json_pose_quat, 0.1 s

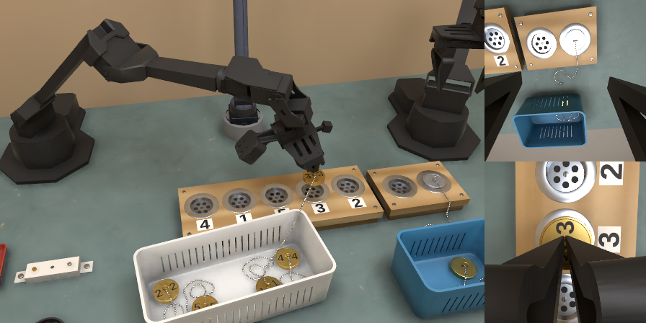R 273 114 100, -8 36 -93, 98 18 -2, 1. L 258 367 260, 3 -4 -100, 7 100 -4, 66. Camera 912 -71 667, -76 6 -64, 8 100 0
{"right": {"position": [0.273, 0.114, 0.100], "rotation": [0.150, -0.631, -0.752, -0.115], "gripper": 0.001}, "left": {"position": [0.258, 0.367, 0.260], "rotation": [0.016, 0.035, 0.999, -0.020], "gripper": 0.066}}

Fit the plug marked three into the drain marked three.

{"right": {"position": [0.268, 0.117, 0.089], "rotation": [0.152, -0.634, -0.750, -0.113], "gripper": 0.000}}
